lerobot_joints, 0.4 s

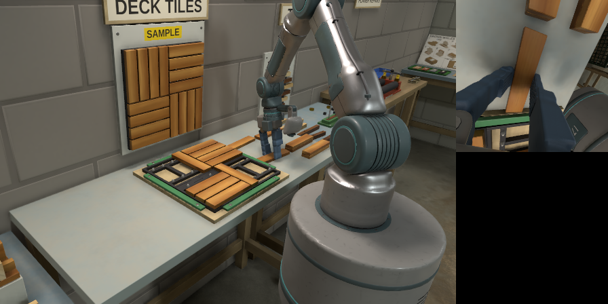R joints 32 42 105 -9 46 -109, 426 -276 18, -26 3 -97, -96 10 26, 34. Torso joints 196. Base. Camera -194 740 582, 58 -69 -43, -75 -66 5
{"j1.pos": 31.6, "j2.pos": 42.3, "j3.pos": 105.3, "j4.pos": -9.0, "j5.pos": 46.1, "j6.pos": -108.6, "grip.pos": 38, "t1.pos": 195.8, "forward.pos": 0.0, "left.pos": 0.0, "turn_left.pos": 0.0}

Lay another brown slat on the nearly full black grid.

{"j1.pos": 31.7, "j2.pos": 40.2, "j3.pos": 105.2, "j4.pos": -8.7, "j5.pos": 48.6, "j6.pos": -109.2, "grip.pos": 31, "t1.pos": 195.7, "forward.pos": -0.1, "left.pos": 0.0, "turn_left.pos": 0.0}
